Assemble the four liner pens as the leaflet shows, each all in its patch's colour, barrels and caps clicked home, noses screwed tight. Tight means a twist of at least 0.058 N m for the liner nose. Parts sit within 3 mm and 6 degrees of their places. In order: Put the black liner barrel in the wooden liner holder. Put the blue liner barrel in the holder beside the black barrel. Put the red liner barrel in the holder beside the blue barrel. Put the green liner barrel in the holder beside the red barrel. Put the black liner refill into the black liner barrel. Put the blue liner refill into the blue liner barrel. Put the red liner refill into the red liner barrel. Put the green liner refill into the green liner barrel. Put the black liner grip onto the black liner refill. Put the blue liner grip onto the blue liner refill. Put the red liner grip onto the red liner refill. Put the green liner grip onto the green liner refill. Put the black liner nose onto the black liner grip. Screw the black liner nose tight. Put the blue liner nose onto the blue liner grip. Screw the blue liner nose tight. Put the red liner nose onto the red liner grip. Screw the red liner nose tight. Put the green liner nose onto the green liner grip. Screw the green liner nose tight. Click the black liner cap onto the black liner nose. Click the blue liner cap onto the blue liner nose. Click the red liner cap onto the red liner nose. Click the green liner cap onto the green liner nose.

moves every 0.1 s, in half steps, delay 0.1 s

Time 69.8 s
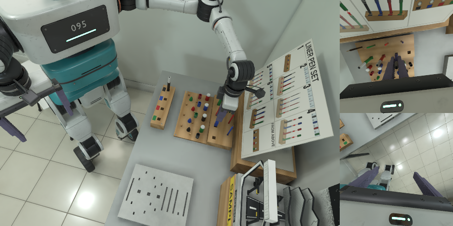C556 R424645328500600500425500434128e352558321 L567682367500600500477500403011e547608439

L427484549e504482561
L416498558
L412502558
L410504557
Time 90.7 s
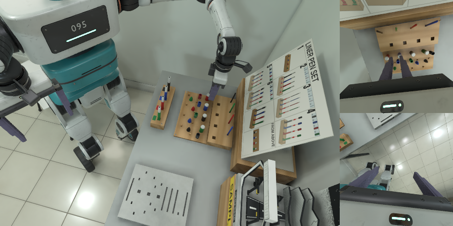C556 R425645328500600500425500434128e352559321 L565684396500600500477499403023e546607468

L592496527
L588502510
L571504495
L551504490
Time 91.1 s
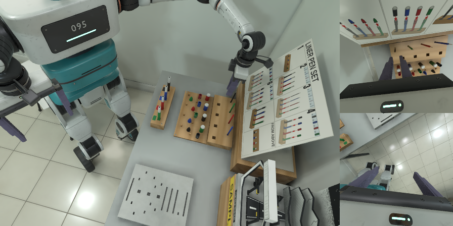C556 R425645328500600500425500434128e352559321 L585683401499600500477499403023e547607467

L529502492
hold
hold
hold
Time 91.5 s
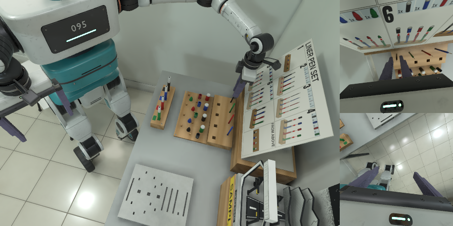C556 R424645328500600500425500434128e352559321 L590684400500600500477500403023e548607461

L500500500500500500476
hold
hold
hold
hold
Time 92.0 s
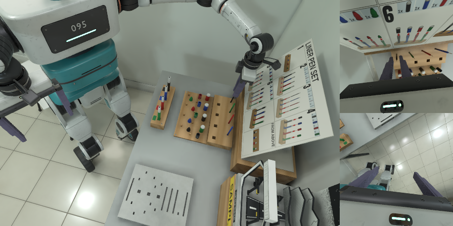C556 R424645328500600500425500434128e352559321 L590684400500600500477500403011e548607462

hold
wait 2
L498480499
L498456499
L489438503
